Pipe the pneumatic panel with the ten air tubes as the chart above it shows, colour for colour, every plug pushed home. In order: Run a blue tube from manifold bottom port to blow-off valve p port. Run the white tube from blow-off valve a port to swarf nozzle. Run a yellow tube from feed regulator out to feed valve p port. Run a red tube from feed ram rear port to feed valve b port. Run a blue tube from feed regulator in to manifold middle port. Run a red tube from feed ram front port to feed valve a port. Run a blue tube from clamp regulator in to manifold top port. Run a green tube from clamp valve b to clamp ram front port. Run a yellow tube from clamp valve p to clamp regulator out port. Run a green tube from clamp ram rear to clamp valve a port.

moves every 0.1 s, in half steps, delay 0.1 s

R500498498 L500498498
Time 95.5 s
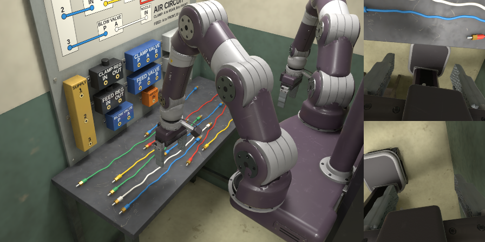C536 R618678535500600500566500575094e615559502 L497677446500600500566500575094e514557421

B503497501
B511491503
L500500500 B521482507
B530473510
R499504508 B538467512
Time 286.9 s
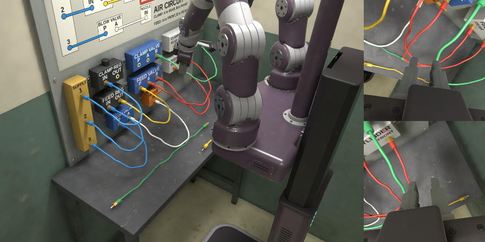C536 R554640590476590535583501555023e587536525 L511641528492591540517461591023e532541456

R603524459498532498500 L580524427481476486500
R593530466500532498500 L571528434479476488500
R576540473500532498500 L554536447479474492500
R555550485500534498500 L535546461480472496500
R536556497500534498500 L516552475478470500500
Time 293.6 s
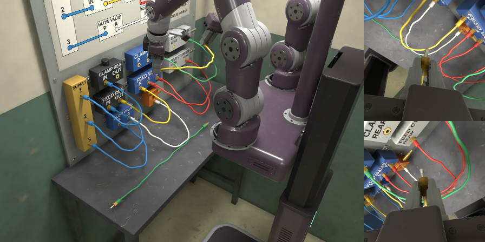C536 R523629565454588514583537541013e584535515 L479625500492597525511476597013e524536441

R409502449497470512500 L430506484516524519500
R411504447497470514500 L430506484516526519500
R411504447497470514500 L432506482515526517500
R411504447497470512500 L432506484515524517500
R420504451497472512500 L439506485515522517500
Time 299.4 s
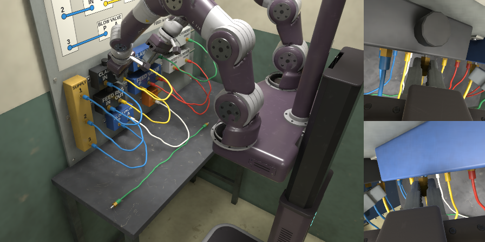C536 R468641535441579485550550571013e552552521 L450639510486585550553464577013e504549450

R474500520 L474500520
R473500518 L474500520
R477500516500502502500 L474500520
hold
hold
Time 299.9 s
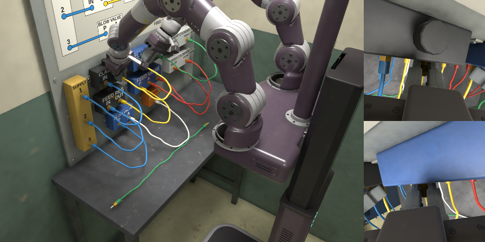C536 R466641536442580484550550570013e549554523 L449639511486585550553464577013e502551451

hold
R492500505 L491498507
R502500498 L502498500
R506500498 L506498498
hold
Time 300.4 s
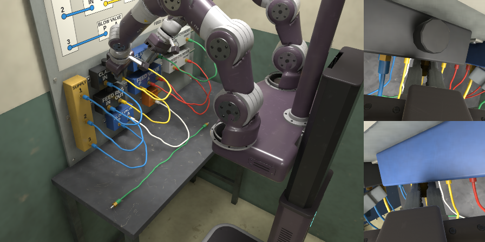C536 R466641536440579485550551570013e551553522 L449639511485585551553464577013e503550450

R502500500 L500498500
R498500502 L498498502
L496498502
R498500502
L498498502
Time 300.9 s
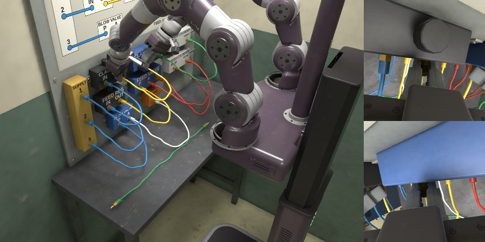C536 R466641536440579485550551570013e551553522 L449639511485585551553463576013e503550450

hold
R498500502500500500513 L498498502500500502513
hold
hold
hold
R502496500 L502498498
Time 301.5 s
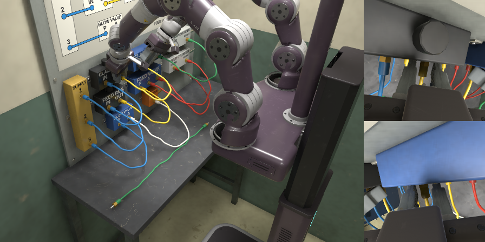C536 R466641536440579485550551570026e551553522 L448639511485585551554464576026e503550450

R506490501 L501492494
R514482503 L503482488
R530476503500504498500 L506472473500498500500
R544474502498506496500 L507468459500494500500
R558482497493512493500 L503470446498488500500
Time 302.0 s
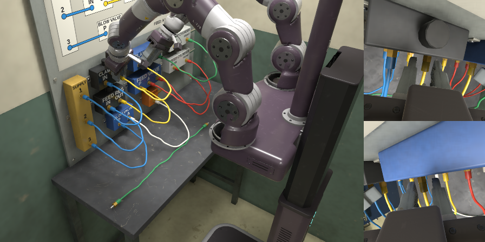C536 R470637537441579486552550569026e554550521 L449635507484585551553464577026e505547448

R570496494489518487500 L500478434496484498497
R575508490487524483500 L498486426496480498500
R579516485484528481497 L495494422496476500500
R583520483484528481500 L495498420496474500500
R585522483484528479500 L497498418494474499500
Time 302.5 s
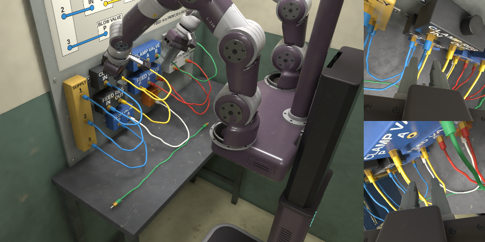C536 R489638535448585488570550551023e565543518 L448631488475586546538465586023e512541439

R585522483482530479500 L497496416494474499500
R583520481482530479500 L495496418494474499500
R583520481484528479500 L495496418494474499500
R583520483484528479500 L497498418494476501500
R583522481484530479500 L497500418494474501500
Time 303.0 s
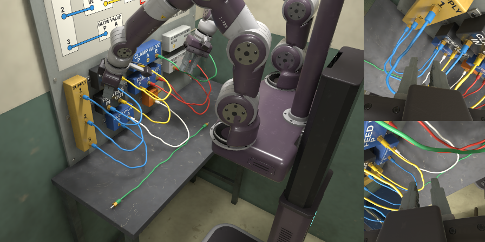C536 R513644530462591487589540519023e574538514 L446630464466588534514469594023e519537430

R581524481486530481500 L499504420494472499500
R571532486491528483500 L502520426494472499500
R557544491498528482500 L507538435494470501500
R544558494507530483500 L509562445494466501500
R532566497515530485500 L514582455494464499500
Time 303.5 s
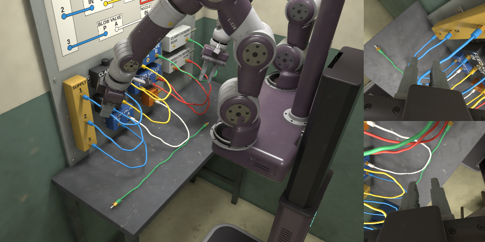C536 R530654527472596492596527491023e575538514 L447638446459589521488472595023e520538427

R528570502519530486500 L519592458492462499500
R526570502521528486500 L521596458492462499500
R528570502523528486500 L523596458494464499500
R528570502523528488500 L525594460494464501500
R526570502521528488500 L525594460492462501500
